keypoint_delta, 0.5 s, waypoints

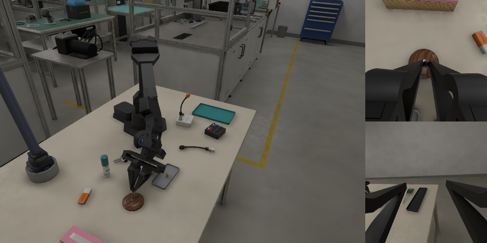R -589 396 29, 98 9 -15, -16 10 -98, 66. L -130 613 542, -28 81 -51, -88 -1 47, 11. Camera 667, 2 54 84, 100 -5 0

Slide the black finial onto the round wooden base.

R500500500500500500500499500 L499508492504501497495501502
